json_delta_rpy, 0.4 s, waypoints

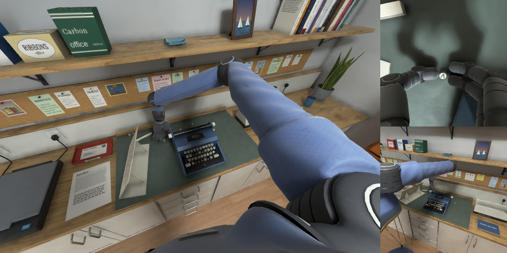R 814 -66 26, 0 0 -100, 11 -99 0, 19, tips 0 -21 159, 15 20 160, -15 20 160. Base. Head -20 45. Camera 135 -32 820, 66 -24 -71, -34 -94 0

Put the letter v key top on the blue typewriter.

{"arm": {"position": {"x": -0.8, "y": 0.0, "z": 0.5}, "rotation": {"roll": 0.1, "pitch": 0.1, "yaw": 0.0}, "grip": 0.05, "thumb": {"thumb_x": 0.0, "thumb_y": 4.2, "thumb_z": 0.0}, "index": {"index_x": 0.0, "index_y": -4.5, "index_z": 0.0}, "middle": {"middle_x": 0.0, "middle_y": -4.5, "middle_z": 0.0}}, "base": {"forward": 0.0, "left": -0.1, "turn_left": 0.0}, "head": {"pan": 0.1, "tilt": 0.0}}
